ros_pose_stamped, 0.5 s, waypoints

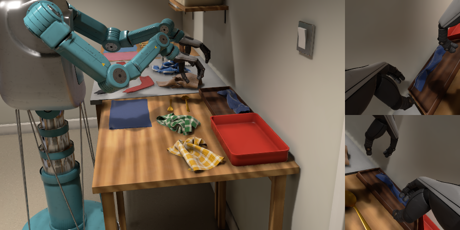R 607 -26 139, 21 0 -98, 98 4 21, 35, tips 15 23 124, 21 74 125, 4 73 125. L 678 141 166, 25 -5 -97, -91 32 -25, 52, tips 15 -18 124, 21 -84 126, 4 -85 125. Base. Camera 225 -1583 603, 17 92 -37, 98 -19 -3
right_pose: {position: {x: 0.6065, y: -0.0258, z: 0.1386}, orientation: {x: 0.688, y: 0.718, z: 0.072, w: 0.078}}
right_gripper: {position: 0.0352}
right_thumb: {thumb_x: 0.0150, thumb_y: 0.0232, thumb_z: 0.1242}
right_index: {index_x: 0.0210, index_y: 0.0737, index_z: 0.1253}
right_middle: {middle_x: 0.0042, middle_y: 0.0729, middle_z: 0.1251}
left_pose: {position: {x: 0.6783, y: 0.1407, z: 0.1661}, orientation: {x: -0.575, y: 0.808, z: -0.092, w: 0.088}}
left_gripper: {position: 0.0517}
left_thumb: {thumb_x: 0.0151, thumb_y: -0.0177, thumb_z: 0.1242}
left_index: {index_x: 0.0211, index_y: -0.0837, index_z: 0.1257}
left_middle: {middle_x: 0.0040, middle_y: -0.0852, middle_z: 0.1253}
base: {forward: 0.0000, left: 0.0000, turn_left: 0.000}

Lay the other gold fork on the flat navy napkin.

right_pose: {position: {x: 0.5578, y: -0.0004, z: 0.1004}, orientation: {x: 0.731, y: 0.680, z: 0.038, w: 0.035}}
right_gripper: {position: 0.0299}
right_thumb: {thumb_x: 0.0161, thumb_y: 0.0267, thumb_z: 0.1237}
right_index: {index_x: 0.0210, index_y: 0.0674, index_z: 0.1248}
right_middle: {middle_x: 0.0042, middle_y: 0.0704, middle_z: 0.1251}
left_pose: {position: {x: 0.6519, y: 0.1656, z: 0.1558}, orientation: {x: -0.595, y: 0.799, z: -0.071, w: 0.051}}
left_gripper: {position: 0.0482}
left_thumb: {thumb_x: 0.0151, thumb_y: -0.0152, thumb_z: 0.1243}
left_index: {index_x: 0.0211, index_y: -0.0786, index_z: 0.1257}
left_middle: {middle_x: 0.0040, middle_y: -0.0775, middle_z: 0.1248}
base: {forward: 0.0000, left: -0.0001, turn_left: 0.000}
